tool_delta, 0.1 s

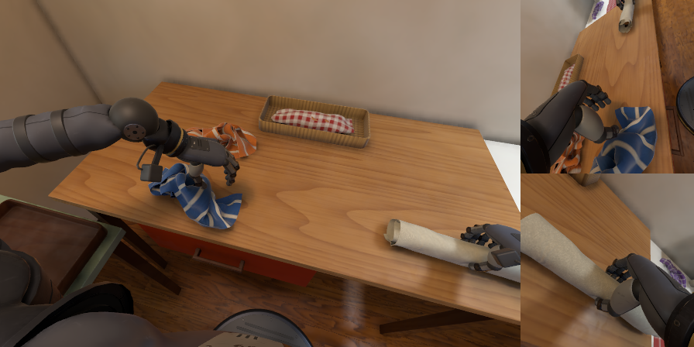R 494 529 176, 1 100 1, 25 -1 97, 43, tips 17 19 124, 21 76 125, 4 76 125, -13 76 121, -27 72 109. L -105 435 314, -1 100 0, -96 -1 -27, 44, tips 14 -17 124, 21 -76 125, 4 -77 125, -12 -77 122, -28 -79 109. Base. Head 15 52. Camera 1408, 0 79 62, 100 0 0

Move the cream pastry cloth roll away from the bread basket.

R500495501500500500485t501527493i500485497m500491498r500497499l500499500 L500500500t500500500i500501500m500500500r500500500l500500499 B500500500
